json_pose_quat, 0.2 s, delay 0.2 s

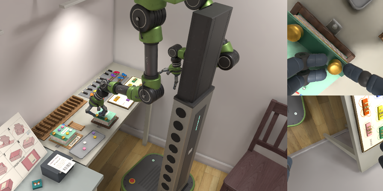R 189 -221 189, 41 0 -91, 91 0 41, 126, tips 0 -75 146, 12 74 147, -12 74 147. L 377 261 52, 0 -1 -100, 61 79 -1, 20, tips 0 19 129, 12 -18 131, -12 -18 131. Base. Camera -586 1140 1179, 47 -66 -59, -78 -62 8
{"right": {"position": [0.189, -0.221, 0.189], "rotation": [0.148, 0.692, 0.692, 0.147], "gripper": 0.126, "thumb": [0.000, -0.075, 0.146], "index": [0.012, 0.074, 0.147], "middle": [-0.012, 0.074, 0.147]}, "left": {"position": [0.377, 0.261, 0.052], "rotation": [0.001, -0.325, -0.946, 0.005], "gripper": 0.020, "thumb": [0.000, 0.019, 0.129], "index": [0.012, -0.018, 0.131], "middle": [-0.012, -0.018, 0.131]}, "base": [0.000, 0.000, 0.000]}

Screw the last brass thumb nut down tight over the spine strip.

{"right": {"position": [0.190, -0.221, 0.189]}, "left": {"position": [0.377, 0.261, 0.053], "rotation": [0.000, 0.134, -0.991, 0.001], "gripper": 0.021, "thumb": [0.000, 0.020, 0.129], "middle": [-0.012, -0.017, 0.131]}}
